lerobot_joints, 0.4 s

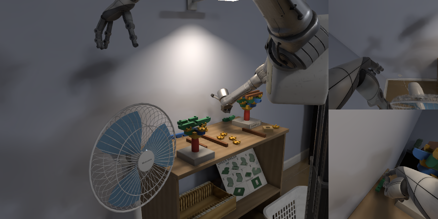R joints 4 66 -37 64 26 -58 140, 409 -851 74, 26 -17 -95, -42 -91 5, 0, tips 28 87 101, 31 118 131, 6 43 76, -11 40 65. L joints -49 136 70 116 92 -63 63, 600 269 629, 0 0 -100, -100 0 0, 104, tips 9 10 133, 25 -112 135, 6 -113 135, -11 -113 131. Torso joints 886. Base. Camera 161 1032 629, 35 -90 -26, -94 -35 -5
{"right_j1.pos": 4.5, "right_j2.pos": 66.2, "right_j3.pos": -36.7, "right_j4.pos": 64.2, "right_j5.pos": 26.5, "right_j6.pos": -58.4, "right_j7.pos": 139.9, "right_grip.pos": 0, "right_thumb_x.pos": 27.5, "right_thumb_y.pos": 86.9, "right_thumb_z.pos": 101.4, "right_index_x.pos": 31.2, "right_index_y.pos": 118.5, "right_index_z.pos": 131.2, "right_middle_x.pos": 5.5, "right_middle_y.pos": 42.8, "right_middle_z.pos": 75.8, "right_ring_x.pos": -11.0, "right_ring_y.pos": 40.3, "right_ring_z.pos": 64.9, "left_j1.pos": -49.2, "left_j2.pos": 136.3, "left_j3.pos": 70.5, "left_j4.pos": 115.6, "left_j5.pos": 92.1, "left_j6.pos": -62.9, "left_j7.pos": 62.8, "left_grip.pos": 100, "left_thumb_x.pos": 8.8, "left_thumb_y.pos": 9.9, "left_thumb_z.pos": 133.1, "left_index_x.pos": 24.9, "left_index_y.pos": -112.5, "left_index_z.pos": 134.8, "left_middle_x.pos": 6.5, "left_middle_y.pos": -112.6, "left_middle_z.pos": 135.3, "left_ring_x.pos": -11.3, "left_ring_y.pos": -113.3, "left_ring_z.pos": 131.3, "t1.pos": 886.4, "forward.pos": 0.0, "left.pos": 0.0, "turn_left.pos": 0.0}

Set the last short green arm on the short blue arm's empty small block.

{"right_j1.pos": 6.1, "right_j2.pos": 63.6, "right_j3.pos": -37.7, "right_j4.pos": 59.7, "right_j5.pos": 25.4, "right_j6.pos": -56.5, "right_j7.pos": 139.3, "right_grip.pos": 0, "right_thumb_x.pos": 27.5, "right_thumb_y.pos": 85.9, "right_thumb_z.pos": 101.4, "right_index_x.pos": 31.0, "right_index_y.pos": 118.2, "right_index_z.pos": 131.2, "right_middle_x.pos": 5.5, "right_middle_y.pos": 43.2, "right_middle_z.pos": 72.4, "right_ring_x.pos": -11.0, "right_ring_y.pos": 41.0, "right_ring_z.pos": 63.2, "left_j1.pos": -49.2, "left_j2.pos": 136.4, "left_j3.pos": 70.5, "left_j4.pos": 115.5, "left_j5.pos": 92.1, "left_j6.pos": -62.9, "left_j7.pos": 62.8, "left_grip.pos": 100, "left_thumb_x.pos": 8.8, "left_thumb_y.pos": 9.9, "left_thumb_z.pos": 133.1, "left_index_x.pos": 24.9, "left_index_y.pos": -112.5, "left_index_z.pos": 134.8, "left_middle_x.pos": 6.5, "left_middle_y.pos": -112.6, "left_middle_z.pos": 135.3, "left_ring_x.pos": -11.3, "left_ring_y.pos": -113.3, "left_ring_z.pos": 131.3, "t1.pos": 886.4, "forward.pos": 0.1, "left.pos": 0.1, "turn_left.pos": 0.0}
